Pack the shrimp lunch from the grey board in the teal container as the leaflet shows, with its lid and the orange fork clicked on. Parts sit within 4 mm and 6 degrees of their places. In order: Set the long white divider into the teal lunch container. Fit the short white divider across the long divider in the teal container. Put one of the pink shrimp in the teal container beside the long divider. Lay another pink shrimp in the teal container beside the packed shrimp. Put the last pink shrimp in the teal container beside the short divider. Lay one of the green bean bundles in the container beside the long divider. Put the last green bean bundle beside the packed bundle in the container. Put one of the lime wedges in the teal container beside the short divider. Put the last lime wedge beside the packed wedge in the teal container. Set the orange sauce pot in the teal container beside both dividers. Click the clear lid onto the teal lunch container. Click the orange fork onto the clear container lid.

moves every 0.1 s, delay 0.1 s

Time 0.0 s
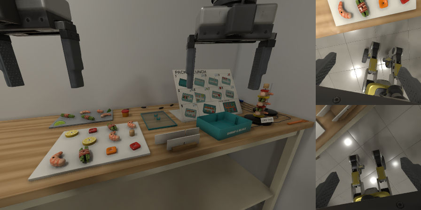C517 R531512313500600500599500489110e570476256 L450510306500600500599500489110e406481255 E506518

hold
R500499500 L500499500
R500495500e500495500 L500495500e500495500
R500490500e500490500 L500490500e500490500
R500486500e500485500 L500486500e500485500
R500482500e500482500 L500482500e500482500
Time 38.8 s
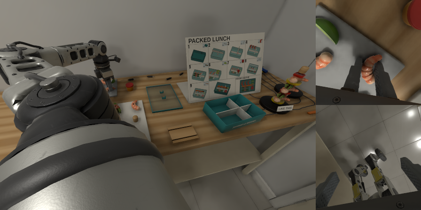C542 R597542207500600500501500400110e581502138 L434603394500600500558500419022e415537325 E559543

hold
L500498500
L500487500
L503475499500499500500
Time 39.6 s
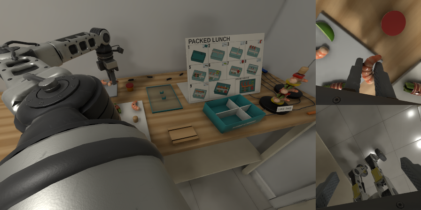C542 R597542207500600500501500400110e581502138 L444590390500600501566500425021e414536324 E559543

L564499478499483500500
L564500478500482500500
L564500478500482500500
L564500478499482499500e524500523
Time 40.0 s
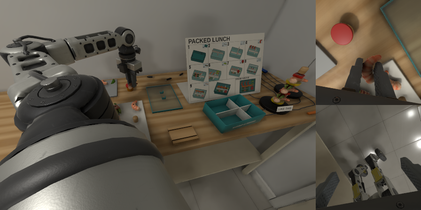C542 R597542207500600500501500400110e581503138 L475589380499600501584501446021e421534332 E559543

L564501478499482499500
L564500478500483500500
L564500478500483500500
L564500478500482499500
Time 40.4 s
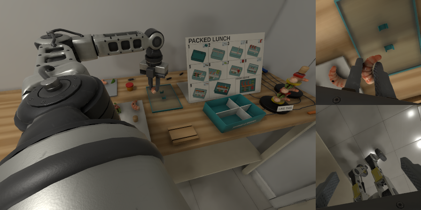C542 R597542207500600500501500400110e581502138 L499588371499600500594501466021e431533340 E559543

L563500478500482499500
L563500478500482499500
L564500478500482500500e557494515
L564499478500482500500e559492511
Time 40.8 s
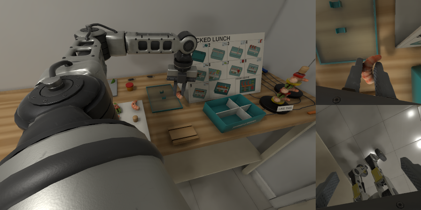C542 R597542207500600500501500400110e581502138 L530589360499600500600501495021e459531352 E559543

L564499479500483499500
L561500479500483499500
L551500482500486499500
L538500486500490499500
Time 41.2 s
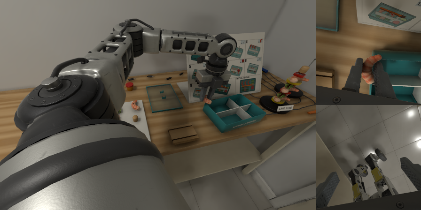C542 R597542207500600500501500400110e581502138 L553588352499600500598501517021e478529353 E559543

L523500492500494500500
L513500496500496500500
hold
hold
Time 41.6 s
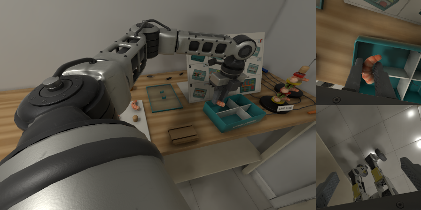C542 R597542207500600500501500400110e581502138 L562588349499600500597501526021e490529351 E559543

hold
L500500500
L500501500
L500506502500501500500
L499512505500502500500
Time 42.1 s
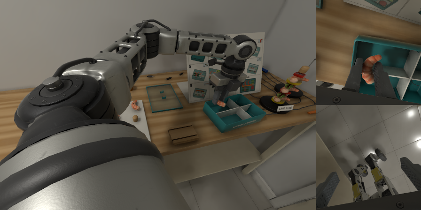C542 R597542207500600500501500400110e581502138 L562588349500600500597500526021e490530351 E559543

L499520504
L499526502
L500528500
L500525500e503505499
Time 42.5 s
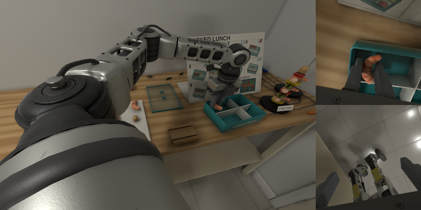C542 R597542207500600500501500400110e581502138 L562598351500600500597501524021e491534351 E559543

L500517499e501503500
L500510500
L500504500
hold
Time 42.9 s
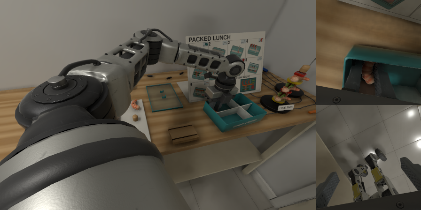C542 R597540207500600500501500400110e581502138 L562603351500600500597500524021e491534351 E559543

hold
hold
L500500500500500500503
hold
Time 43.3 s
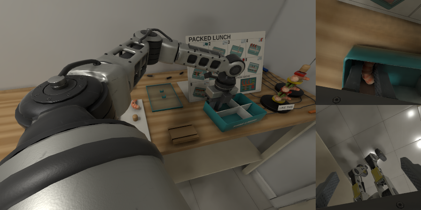C542 R597540207500600500501500400110e581502138 L562603351500600500597500524022e491534351 E559543

L500497500
L500490500
L503485501
L508485502
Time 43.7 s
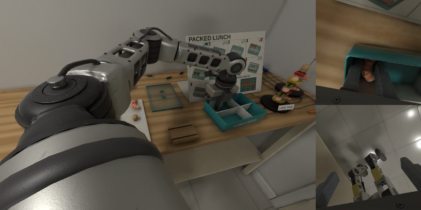C542 R597540207500600500501500400110e581502138 L562600351500600500597500524024e491533351 E559543

L515490504500499500500
L523498506500498500500
L520507506
L510516503
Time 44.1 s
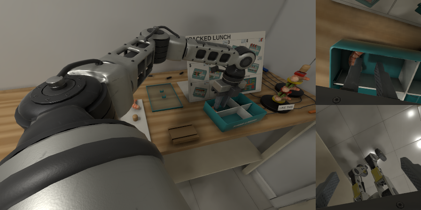C542 R597540207500600500501500400110e581502138 L569598353500600500597500526024e497532350 E559543

L500516501
L495509499
L494504498
L495501498
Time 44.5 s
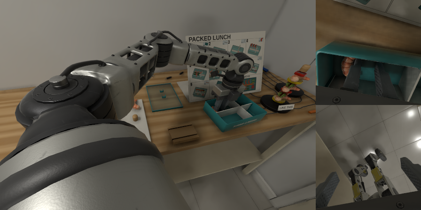C542 R597540207500600500501500400110e581502138 L569603353500600500597500526024e499535349 E559543

L496500499
L497500499
L498500499
L498500500
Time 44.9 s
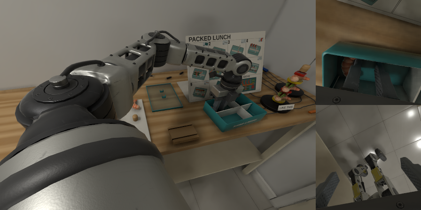C542 R597540207500600500501500400110e581502138 L568603352500600500597500526024e497535349 E559543

L500500501
L503499501
hold
L502499500
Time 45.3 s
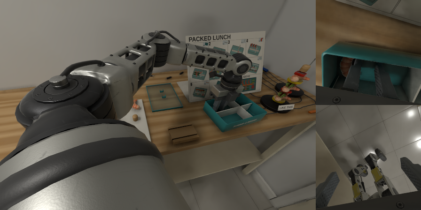C542 R597540207500600500501500400110e581502138 L568603352500600500597500526024e497535349 E559543

hold
hold
hold
L500493500
L500484500
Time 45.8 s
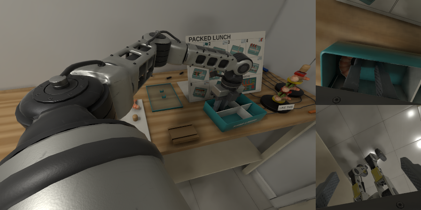C542 R597540207500600500501500400110e581502138 L568602352500600500597500526024e498535349 E559543

Re500500500 L500471500500499499500e496485501
L496462501e494480502
L480464505500498500500
L461473508500497501500
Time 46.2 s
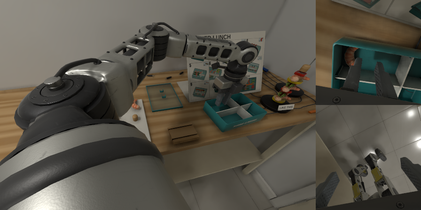C542 R597540207500600500501500400110e581502138 L568591353501600500596499527024e496529350 E559543

L447485512500495500500
L440495513500494500500
L438501514500494500500
L438501514500494500500
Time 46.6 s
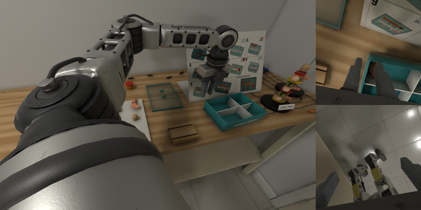C542 R597540207500600500501500400110e581501138 L547583357501600500594499533024e475527353 E559543

L438501514500494501500
L438501514499494501500
L438501515499494501500
L438501516500494501500
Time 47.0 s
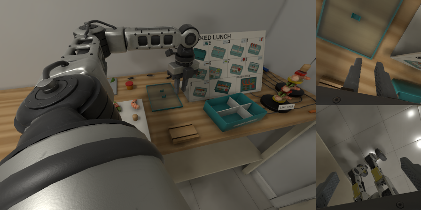C542 R597540207500600500501500400110e581501138 L521583363501600500591499542024e449530349 E559543

L439501518500494500500
L440501520500494500500
L440501522500494501500
L441500524500494501500e474508477
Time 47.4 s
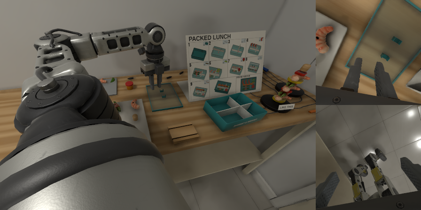C542 R597540207500600500501500400110e581501138 L494584371501600500587499550024e429534339 E559543

L442500525500494500500
L443501526500494500500
L443502529500494501500
L444501530500494501500
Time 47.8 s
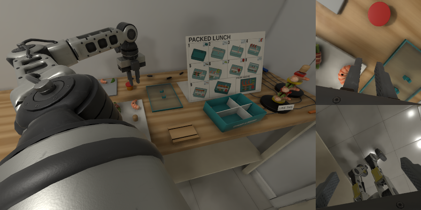C542 R597541207500600500501500400110e581502138 L469585382501600500582499557024e419537329 E559543

L444500531500494501500e499501499
L445500532501494500500e502502502
L446501532501494500500
L447501532500494501500
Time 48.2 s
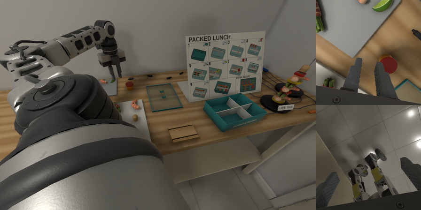C542 R597541207500600500501500400110e581502138 L441585396501600500576499565024e418537329 E559543

L453502528500495501500
L460504525501496501500
L467508522501497501500
L477516516501498501500
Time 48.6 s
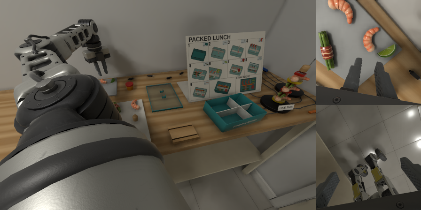C542 R597541207500600500501500400110e581502138 L422587408501600499571500570024e427534337 E559543

L486520510501498501500
L493515506
L498509503
hold
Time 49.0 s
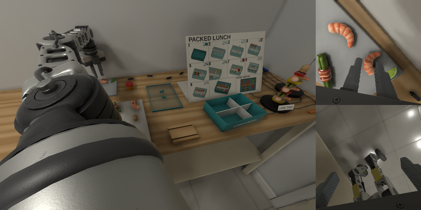C542 R597541207500600500501500400110e581502138 L416593411500600500569500572024e432534341 E559543

hold
hold
L505505498500499500508
L508510496500497500500
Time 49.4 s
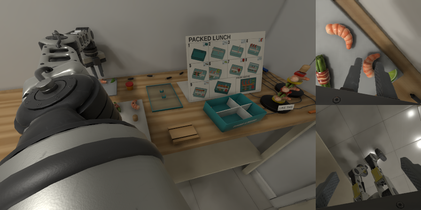C542 R597541207500600500501500400110e581502138 L416594411500600500569500572024e432534341 E559543

L506514497
L502515499
L501512501
L500508501
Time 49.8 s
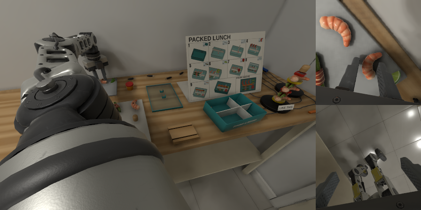C542 R597541207500600500501500400110e581502138 L418600410500600500567500574032e431535340 E559543

hold
hold
hold
L501500500500500500497
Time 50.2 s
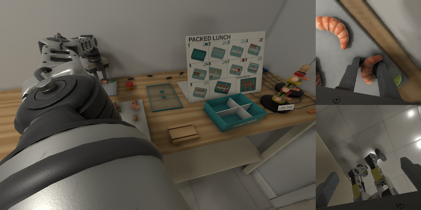C542 R597541207500600500501500400110e581502138 L418602410500600500567500574032e431535340 E559543

L500500500500500500496
hold
L500500499500500500497
hold
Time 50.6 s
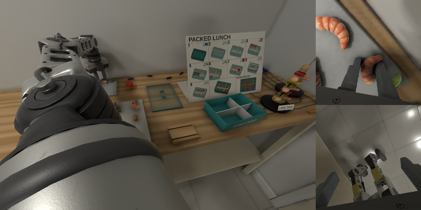C542 R597541207500600500501500400110e581502138 L418602410500600500567500574025e431535340 E559543

L500500500500500500497
hold
L500500500500500500497
L500500500
hold
